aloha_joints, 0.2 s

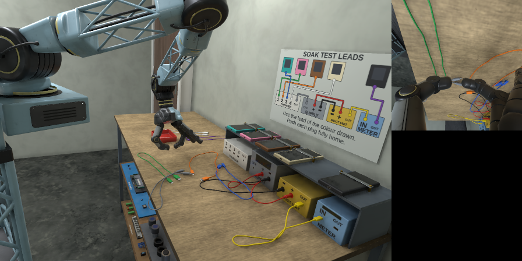R joints 56 69 63 131 86 -73 -92, 518 -111 78, -4 -29 -96, 96 -29 5, 19, tips 0 -22 158, 30 125 157, 0 20 160, -30 125 157. Torso joints 621. Base. Camera -139 -821 489, 71 63 -32, 68 -73 7
[0.982, 1.205, 1.092, 2.280, 1.493, -1.270, -1.599, 0.13, 0.000, -0.022, 0.158, 0.030, 0.125, 0.157, 0.000, 0.020, 0.160, -0.030, 0.125, 0.157, 0.621, 0.000, 0.000, 0.000]

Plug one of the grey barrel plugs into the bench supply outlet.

[1.007, 1.185, 1.071, 2.333, 1.389, -1.236, -1.788, 0.12, 0.000, -0.022, 0.157, 0.030, 0.125, 0.157, 0.000, 0.020, 0.160, -0.030, 0.125, 0.158, 0.622, 0.000, 0.000, 0.000]
